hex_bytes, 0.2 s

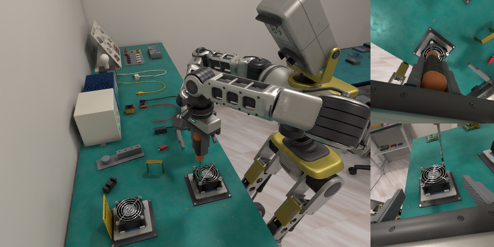R 30 569 654, 23 38 -90, -97 0 -25, 110. L 27 467 515, 0 100 -1, -60 0 80, 29. Base. Camera 694, -2 59 81, 100 3 0

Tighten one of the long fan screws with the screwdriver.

8008008008008008000008068057FA8067F72C2FF4800800800
